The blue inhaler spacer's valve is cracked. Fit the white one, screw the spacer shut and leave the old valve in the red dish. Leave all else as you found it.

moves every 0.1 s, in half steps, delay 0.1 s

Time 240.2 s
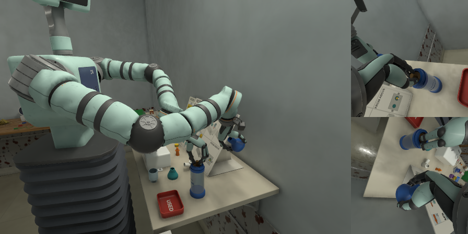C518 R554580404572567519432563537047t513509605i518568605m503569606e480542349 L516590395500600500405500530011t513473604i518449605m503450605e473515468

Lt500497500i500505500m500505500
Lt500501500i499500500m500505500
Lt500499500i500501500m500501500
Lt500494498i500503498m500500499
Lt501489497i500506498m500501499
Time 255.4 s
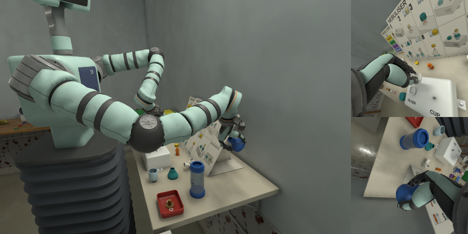C518 R554580404572567519432563537047t512509604i517568605m503569606e480542349 L481581455500600501450500413004t514471604i519453606m504456604e474495493

L541484426498556499500
Rt502523496i500486498m500490498 L541486426498556499500
L541490428498556500500
L541492428498556500500e501510481
L541494426498556499500e502514485
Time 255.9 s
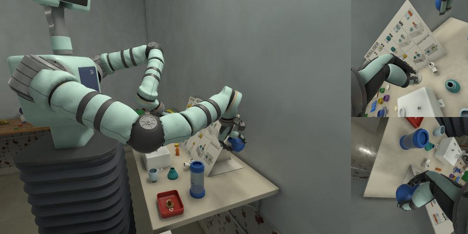C518 R554580404572567519432563537047t513509604i517568605m503569606e480542349 L493578434499600501413500450004t514471604i519453606m504456604e474491482

L541496428498556499500t502490497i498511496e502518485
L541500426498556499500
L541502426496554499500
L541508428496552501500
L540516430498548500500
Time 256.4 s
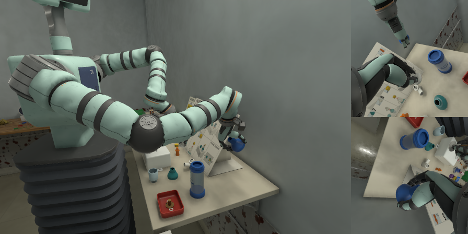C518 R554580404572567519432563537047t513509605i518568605m503569606e480542349 L505578413500600501400500501004t515471604i517452606m504457604e474495476

L539522434498534499500
L533524442496520499500
L521518462496510499500
L510510483t500489497
hold
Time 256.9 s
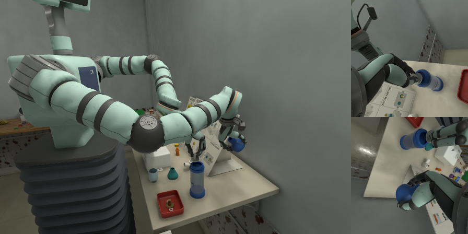C518 R554580404572567519432563537047t513509605i518568605m503569606e480542349 L514583396500600501404499529004t515471604i517452606m504457604e473506467

hold
L497498505
hold
L498498500
Lt500489496m499500500
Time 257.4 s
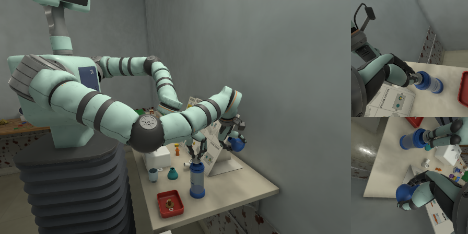C518 R554580404572567519432563537047t513509605i518568605m503569606e480542349 L515584395500600500404500530004t514471605i517452606m504457604e473507466

hold
L499498502
L499500504
L499502504
L499504502
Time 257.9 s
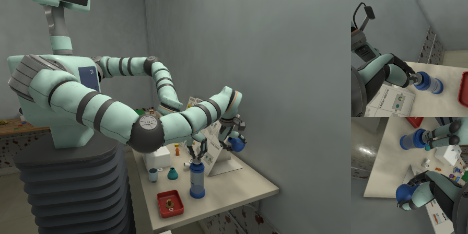C518 R554580404572567519432563537047t513509605i518568605m503569606e480542349 L515585395500600500404500529004t513471604i517452606m503457604e473507466

Rt500523496i500486498 L499508502
L499512502
L498514500
L496512501
L497508503
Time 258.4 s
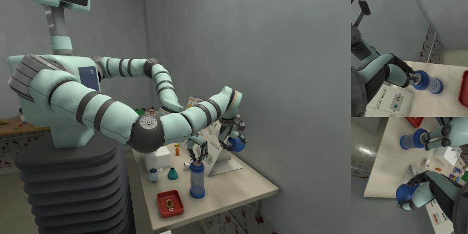C518 R554580404572567519432563537047t512509604i518568605m503569606e480542349 L516588395500600500404500529004t513471604i517452606m503457604e473510466

L499504502
hold
L497500503
hold
hold
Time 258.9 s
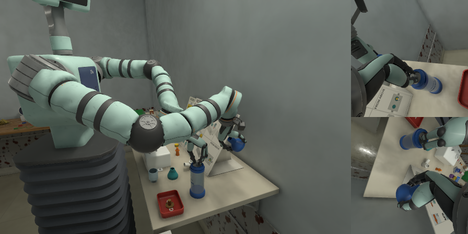C518 R554580404572567519432563537047t512509604i518568605m503569606e480542349 L516590395500600500404500529004t513471604i517453606m503457604e473511465

Rt502526495i499484497m500489497 Lt500492498i500508497
Rt502528494i499483497 Lt500497499i500503499
Rm501488497 Lt500501500i500499500m500499500
Ri499483497 Li500498500m500498500
Lt500502500i499498500m500497500
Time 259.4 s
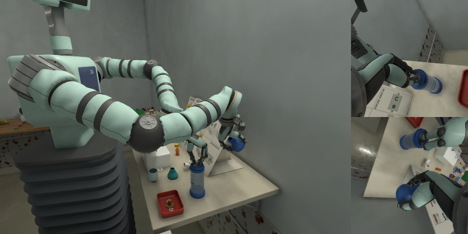C518 R554580404572567519432563537046t512509604i518568605m503569606e480542349 L516590395500600500404500529005t513472605i517452606m503457604e473511465

Lt500502500i499498500m500497500
Lt500506499i499493499m500492500
Lt500510500i500488499m500487501
Lt500515500i501485499m500482501
Lt500519500i501481500m500481501
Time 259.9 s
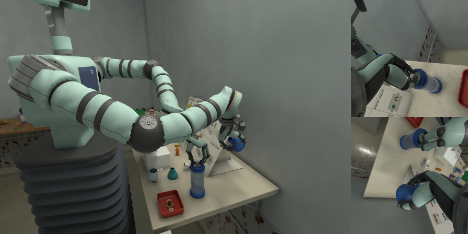C518 R554580404572567519432563537046t512509605i518568605m503569606e480542349 L516590395500600500404500529018t513477604i516446605m503448604e473511465

Lt500520500i501481500m500481500
Lt500518500i501483500m500482500
Lt500510500
hold
Rt503528494 Lm501497500
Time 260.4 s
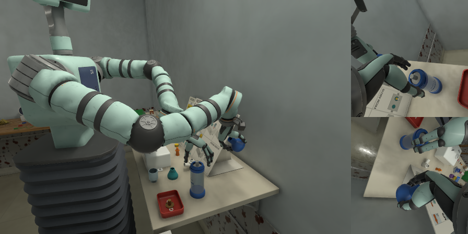C518 R554580404572567519432563537046t512509605i518568605m503569606e480542349 L516590395500600500404500529070t512503605i518420606m503421605e473511465

hold
hold
L498494500
L499492502496500501500
L497488505486498503500
